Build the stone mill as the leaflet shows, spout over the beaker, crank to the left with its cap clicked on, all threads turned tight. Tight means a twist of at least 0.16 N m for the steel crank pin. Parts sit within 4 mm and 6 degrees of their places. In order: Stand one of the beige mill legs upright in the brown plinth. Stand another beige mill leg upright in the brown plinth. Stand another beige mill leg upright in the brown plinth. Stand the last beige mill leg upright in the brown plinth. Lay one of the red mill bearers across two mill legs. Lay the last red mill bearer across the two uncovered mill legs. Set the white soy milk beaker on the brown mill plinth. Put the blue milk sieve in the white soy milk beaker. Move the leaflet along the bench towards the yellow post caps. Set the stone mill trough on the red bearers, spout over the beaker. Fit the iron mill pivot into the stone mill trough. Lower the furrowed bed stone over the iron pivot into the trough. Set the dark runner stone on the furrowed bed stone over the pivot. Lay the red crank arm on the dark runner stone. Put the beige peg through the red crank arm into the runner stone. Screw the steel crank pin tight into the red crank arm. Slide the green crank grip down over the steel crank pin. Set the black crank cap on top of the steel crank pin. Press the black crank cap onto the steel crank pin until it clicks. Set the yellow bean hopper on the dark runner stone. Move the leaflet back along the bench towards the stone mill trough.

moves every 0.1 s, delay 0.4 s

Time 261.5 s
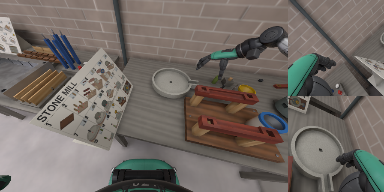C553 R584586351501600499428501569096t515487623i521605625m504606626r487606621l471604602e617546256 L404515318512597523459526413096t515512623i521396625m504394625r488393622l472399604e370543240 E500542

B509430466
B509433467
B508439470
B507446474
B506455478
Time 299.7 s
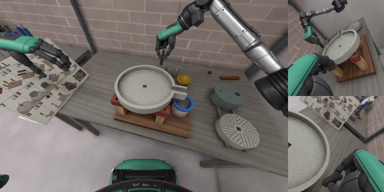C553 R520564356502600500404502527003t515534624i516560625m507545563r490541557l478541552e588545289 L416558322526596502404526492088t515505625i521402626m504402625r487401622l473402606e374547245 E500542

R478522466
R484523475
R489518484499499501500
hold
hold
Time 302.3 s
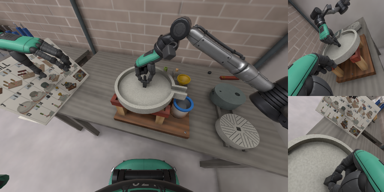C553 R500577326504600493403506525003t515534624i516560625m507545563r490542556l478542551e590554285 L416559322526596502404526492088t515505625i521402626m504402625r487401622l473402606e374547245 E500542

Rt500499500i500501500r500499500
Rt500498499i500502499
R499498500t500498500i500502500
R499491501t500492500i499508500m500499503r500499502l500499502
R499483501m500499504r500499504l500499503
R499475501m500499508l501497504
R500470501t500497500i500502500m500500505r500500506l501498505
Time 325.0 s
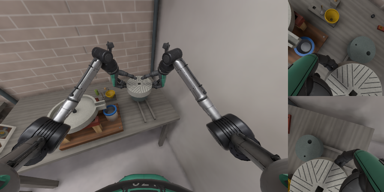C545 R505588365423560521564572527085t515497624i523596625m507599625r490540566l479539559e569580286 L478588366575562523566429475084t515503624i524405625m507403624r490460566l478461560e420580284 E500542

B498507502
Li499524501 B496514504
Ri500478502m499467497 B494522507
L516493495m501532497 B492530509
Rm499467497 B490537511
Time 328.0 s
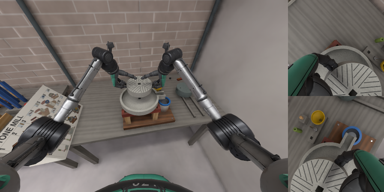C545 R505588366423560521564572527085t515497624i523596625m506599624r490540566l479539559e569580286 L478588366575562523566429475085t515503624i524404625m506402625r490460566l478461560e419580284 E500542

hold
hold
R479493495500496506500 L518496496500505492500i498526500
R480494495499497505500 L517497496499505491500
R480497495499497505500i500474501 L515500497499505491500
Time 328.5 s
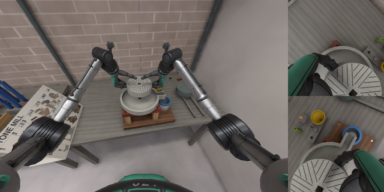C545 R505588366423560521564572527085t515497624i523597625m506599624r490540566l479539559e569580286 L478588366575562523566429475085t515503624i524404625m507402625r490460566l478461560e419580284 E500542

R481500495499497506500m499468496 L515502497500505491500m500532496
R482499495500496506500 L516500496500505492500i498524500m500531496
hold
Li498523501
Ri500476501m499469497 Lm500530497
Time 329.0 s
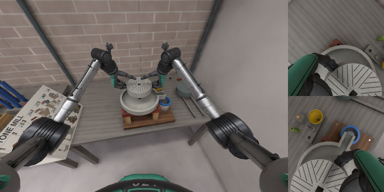C545 R504589365424562521565572524085t515497624i524596626m506598625r490540566l479539559e568580287 L477589366577560520563426477084t515503624i524405625m506403624r490460566l478461560e419580283 E500542

L518494497
R482496496 L518497497
R483500497 L518501497i499523500
R483504497 L518505497502505494500
R483505497502497506500i500477500 L517506497i499522500
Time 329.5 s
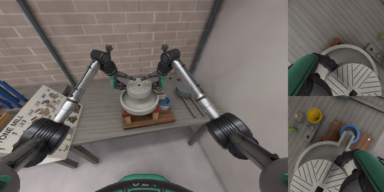C545 R504590365424562520565572523084t515497624i524595626m506598625r490540566l479539559e568580287 L477590366578559519562425478084t515503624i523405626m506403624r490460566l478461560e419581283 E500542

R483505496m500469497 L517506497i499522501m500530498
R483506496 L517506497i499521501
R483506496i501478500 L518506497m501529498
R483506496i500479500 L518506496
R483505496i500480500 L518505497
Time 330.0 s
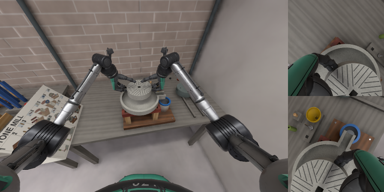C545 R505595365424562520566572523084t515497624i523595626m506597625r490540566l479539559e568581285 L477595366578559518562425477084t515503624i523405625m506403625r490460566l478461560e419582282 E500542

R482506496i500481501 L517505497i499522501m500531497
R482503496m498470497 L517503497
Ri500482501 Lm500531496
R483494497
Ri499482501
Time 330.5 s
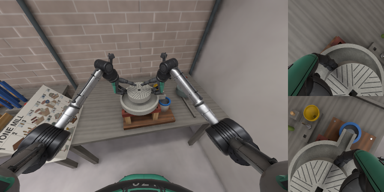C545 R505601365424562520565572523083t515497624i524594626m507597625r490540566l479539559e568584283 L477601366578559518562425477085t515503624i524404625m507402625r490460566l478461560e419584280 E500542

Li499521501m500531496
Rm499469496
Ri500482501 L518493497
R483497497i500483501 L518497497
R483501497 L518502497
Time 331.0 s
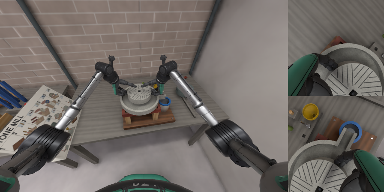C545 R504603365424562520565572523084t515497624i524595626m506597625r490540566l479539559e568584283 L477603366579559518562425477085t515503624i524404626m507402625r490460566l478461560e419585279 E500542

R482505497 L518505497
R482505497501497506500 L518505497502504493500m500532496
R482505496i500484501 L518505497
R482504496 L518505497
R482503496502497506500 L518504497
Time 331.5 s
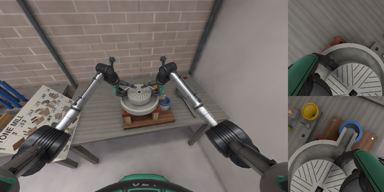C545 R504605365424562520565572523084t515497624i523595626m506598625r490540566l479539559e568585282 L477605366578559518562425477085t515503624i524404626m506402625r490460566l478461560e419585279 E500542

R482502497i501484501 L519502497m500532495
R482500497 L519501497i498519500
Rm499469496
Ri500486501m499470496 Li498517500m499529496
Li498516500m499528497
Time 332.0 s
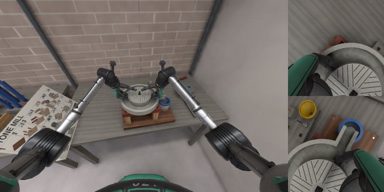C545 R505610365425563520566572522084t515497624i523595626m506597625r490540566l479539559e568587281 L477610366579559518561425476083t515503624i524406626m507404625r490460566l478461560e419587277 E500542

Ri500487501 Li498515501
R482497497i500488501m499471497 L518499497i498514501m499527498
R485497497502496507500 L515499496501504493500i498513501
R488497497i499489501 L513499496502503494500
R491498497503497507500m499472497 L510498496503503494500i498512501m499526498
R494497496504497506500i499491501m499473497 L508498496503503494500i498511501m499525498
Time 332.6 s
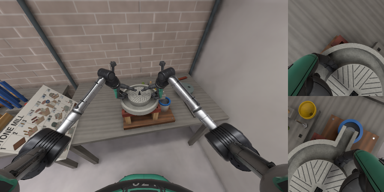C545 R505611366425563521566571523082t515497624i524594626m507595624r490540566l479539559e568587281 L477611367578559519562426476082t515503624i524407625m507405624r490460566l478461560e419587277 E500542

R496497496504497506500i500493501m499475498 L505498495503503494500i499509501
R497496497504497506500i500495501 L503498495504502495500m500522498
R499497497i500497501m499479498 L502498496i500505501m500520498
R500492497503498504500i500499500m500481497 L501492496503501496500i500502500m500517497
R501482497i500502499m500484497 L500482497i500499500m500514498
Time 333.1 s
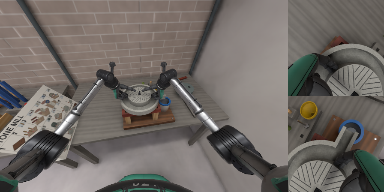C545 R506611365423561521564572526079t515497624i524591626m506592625r490540566l479539559e570588279 L476611366579558519562426473079t515503624i523409626m506408626r490460566l478461560e418588275 E500542

R501473498501499503500i500507499m500488498e505493505 L499473498i500497499m500510498
R502468499i500508499m500493499 L498468499i500494499m500506499
R504476500m501511501 L497475500i501493499m500494500
R503487500m501518501 L498487500i501494499m500484501
R501497500m501518501 Lm500483501
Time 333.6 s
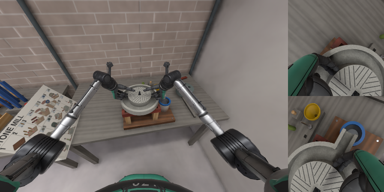C545 R508609364421557522561573530073t515497624i524588627m505583625r490540566l479539559e573589277 L475609365580556521559426469073t515503624i523413627m506416625r490460566l478461560e416589273 E500542

Rm500511500 L499499500500500500500i500498500m500488500
hold
Rm500502500
hold
Lm500501500
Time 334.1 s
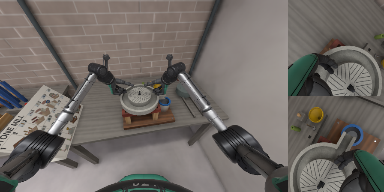C545 R508600364420556522560574531079t515498624i524596626m506588625r490540566l479539559e574587279 L474599365582554521558425469079t515503624i524405626m506412625r490460566l478461560e415587276 E500542

Lt500502500i498497500m499514498
Lt500506500i495494499m498540482
Lt500508499i493492498m499546464
Lt500507499i494494498m501536453
hold
hold
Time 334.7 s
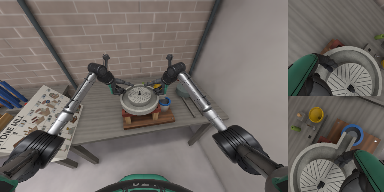C545 R508599364420555522560574531084t515497624i524596626m506596625r490540566l479539559e574587279 L474599365581554521558425469082t515504624i523402626m506412624r490460566l478461560e415587276 E500542

hold
hold
Lm500500499
Ri500501500m500499500
Rt500498500i498504500m499486498
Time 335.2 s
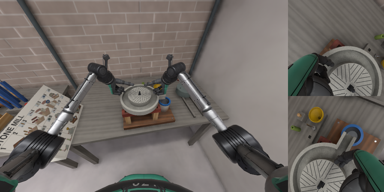C545 R508599364420556522560574531084t515497624i524596626m506596625r490540566l479539559e574587279 L474599365581554521558425469072t515512623i516395624m506456575r490460566l478461560e415587276 E500542

Rt500494500i495507499m498461482
Rt500492499i494508498m499454463
Rt500493499i494506498m501464453
Ri496503499
hold
Rm500499495
hold
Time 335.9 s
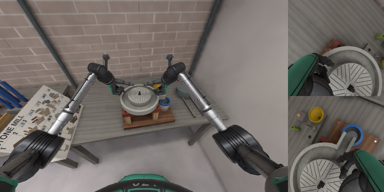C545 R508599364420555522560574531072t515491624i518604624m505553599r490540566l479539559e574587279 L474599365581554521558425469072t515512623i516395624m506456574r490460566l478461560e415587276 E500542

hold
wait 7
R504496500504495498500t500505501i500495501 L500488500t500495502i499512502
R509493500507489496500t500511501i500490501 L500478500t500489502i499518502
R513491499510485495500t500512501i500489501 L500473500t500488501i500517501
R514492499511484495500t500513500i500487500 L501479499t500488500i500512500e498491509
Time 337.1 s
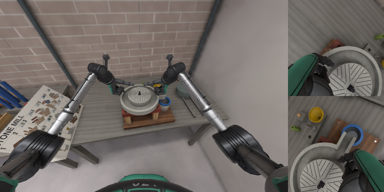C545 R508599364420555522560574531072t515488623i515606624m506544574r490540566l479539559e574587279 L474599365581554521558425469072t515512623i516395624m506456574r490460566l478461560e415587276 E500542

R514494499511484495500t500512500i500486500 L500487500i500511500
R515495499511484494500t500513500i500487500 Li500513500
R515495499511484494500t500514500i500487500 Lt500498498i500512500
R516497498511484494500t500512500i500494500 Lt500493500i500512500
R516498498510484495500t500504500i500495500 Lt500488500i500505500
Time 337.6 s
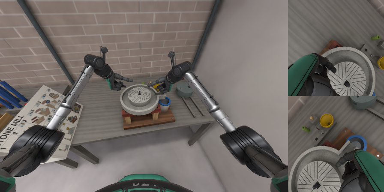C545 R513596364420559513556564553049t515503624i516590625m506544574r490540566l479539559e580585278 L474590365581554521558425469047t515498627i515415625m506456574r490460566l478461560e415584279 E500542

R516498498510484495500t500502500i500496500 Lt500488500i500505500
R515499499511484494500t500502500 Lt500489500
R515500499511484494500t500503500i500496500 Lt500489500
R515501499511484495500t500501500i500499500 Lt500497500i500505499
R516501498511484495500t500504499i500496499 Lt501485497i502517495m500500498r500499498l501500498
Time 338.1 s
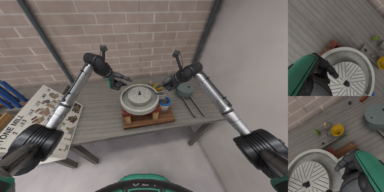C545 R521595363424565502542547577027t515518624i516576625m506544574r490540566l479539559e588584274 L473589365581554521558425468029t515488625i515430626m506456574r490460566l478461560e415583279 E500542

R515502498511484494500t499500500i499501500 Lt500497500i499500500m500500501r499500500l501500500
R515503498511484494500e514493492 Lt500492498i500504499m501500500
R515504499511484494500 Lt499503501i499490502m500500501r500500501l500500501
R515505498511484495500
R514505498511484495500
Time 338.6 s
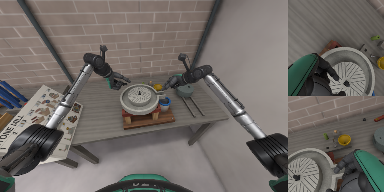C545 R529596362431572494521528594021t515521624i516572625m506544574r490540566l479539559e595582270 L473589365581554521558425469009t516473624i516442623m506456573r490460565l479461559e415583279 E500542

R514506498511484494500t501500500
R513506498511484494500
R512507498511484494500
R513508498511484495500
R512509498511484495500
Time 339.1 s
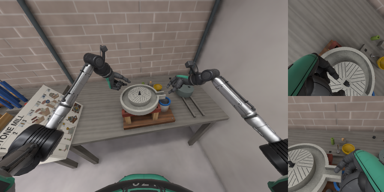C545 R537599361441580491495508600024t514520624i515574625m506544574r490540566l479539559e601579266 L473589365581554521558425469014t515474624i515433625m506456574r490460566l479461560e415583279 E500542

R512510498511484494500
R511509498511484494500
R511510498511484494500
R510511498511484494500
R510512498511484494500
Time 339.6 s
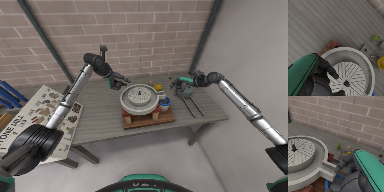C545 R544603360451587491468491594024t515520624i515574625m506544574r490540566l479539559e603579264 L473589365581554521558425469014t515474624i515433625m506456574r490460566l479461560e415583279 E500542

R509511499511484494500
R508512498511483494500
R508512498511483494500
R508513498511484494500
R508513499510484494500
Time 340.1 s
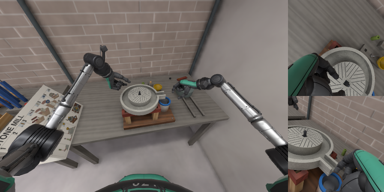C545 R549609359462592496441479578024t515520624i515574625m506544574r490540566l479539559e603579263 L473589365581554521558425469014t515474624i515433625m506456574r490460566l479461560e415583279 E500542

R507514498510484494500
R506514498511484494500
R505514498511484494500
R505514499511484495500
R505514498511484495500
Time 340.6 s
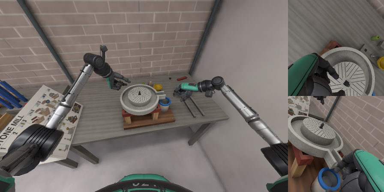C545 R554615359471596504420474554024t515520624i515574625m506544574r490540566l479539559e601580264 L473589365581554521558425469014t515474624i515433625m506456574r490460566l479461560e415583279 E500542

R505515498511484494500
R504515498510484494500
R503514499510485495500
R503511499508488496500
R502508499506491496500
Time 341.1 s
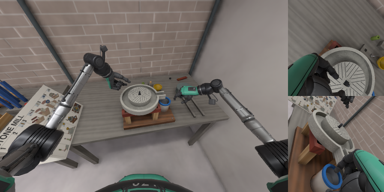C545 R556622358477596514407473527024t515520624i515574625m506544574r490540566l479539559e599581266 L474589365581554521558425469014t515474624i515433625m506456574r490460566l479461560e415583279 E500542

R501505500504494497500
R500502500
hold
hold
hold
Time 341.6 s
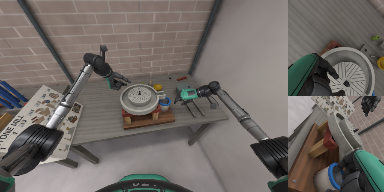C545 R558629358480595525402480499024t515520624i515574625m506544574r490540566l479539559e597582268 L473589365581554521558425469014t515474624i515433625m506456574r490460566l479461560e415583279 E500542

Re492508499
R500500499e485514499
Re480516499
Re480514501
Re480513502
R500501499
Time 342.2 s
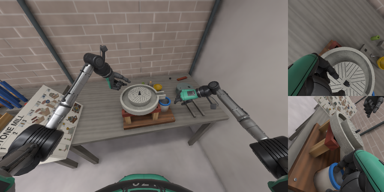C545 R558629358480595525402480498024t515520624i515574625m506544574r490540566l479539559e596583268 L473589365581554521558425469014t515474624i515433625m506456574r490460566l479461560e415583279 E500542

hold
hold
hold
hold
L500499500e489491502
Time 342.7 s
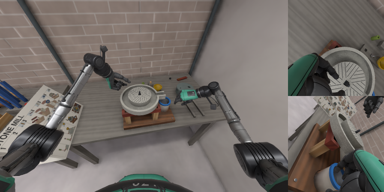C545 R558629358480595525402480498024t515520624i515574625m506544574r490540566l479539559e587590268 L474589365581554521558425469014t515474624i515433625m506456574r490460566l479461560e415583279 E500542

Le478481503
Le473475503
Le475473503
L500500499e477472503
Le479471503
Le485478502
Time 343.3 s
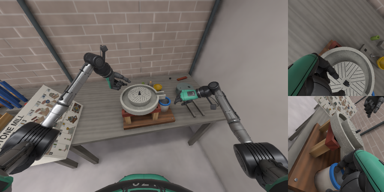C545 R558629358480595525402480498024t515520624i515574625m506544574r490540566l479539559e587589268 L474589365581554521558425469014t515474624i515433625m506456574r490460566l479461560e410579280 E500542

L499499500
hold
hold
hold
B501499500
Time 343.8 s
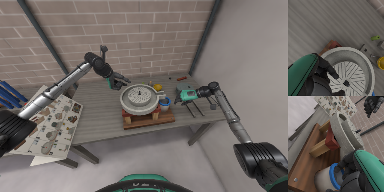C545 R558629358480595525402480498024t515520624i515574625m506544574r490540566l479539559e587589268 L474589365581554521558425469014t515474624i515433625m506456574r490460566l479461560e400566281 E500542

B504495501
B509488504
B515479506
B521471509
B526463510
B531457512
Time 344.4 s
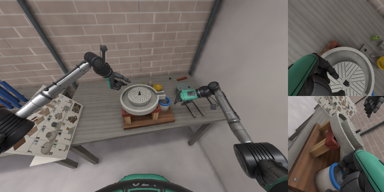C545 R558629358481595525402480498024t515520624i515574625m506544574r490540566l479539559e588590269 L474589365581554521558425469014t515474624i515433625m506456574r490460566l479461560e400566282 E500542

B535451514
B538447516
B541444516
B543442516
B544440517
